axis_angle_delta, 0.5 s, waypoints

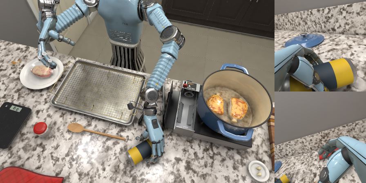R 585 -78 307, 11 83 -55, 99 -14 -1, 108, tips 16 23 126, 25 155 127, 7 155 127, -11 156 122, -28 156 103. L 803 346 41, 35 -38 -86, -71 -70 1, 92, tips 16 -35 127, 25 -144 128, 7 -143 128, -12 -144 122, -28 -147 106. Camera 1028 371 880, -51 -14 -85, -27 96 1

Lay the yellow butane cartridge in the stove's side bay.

right position: 0.0 0.0 0.0; rotation: 0.12 -0.93 0.33 0.1
left position: 1.7 -1.3 0.5; rotation: 0.98 0.18 0.11 18.4; gripper: 9.2; thumb: 0.0 0.1 0.0; index: 0.0 0.0 0.0; middle: 0.0 0.0 0.0; ring: 0.0 -0.1 0.0; little: 0.0 0.0 0.0
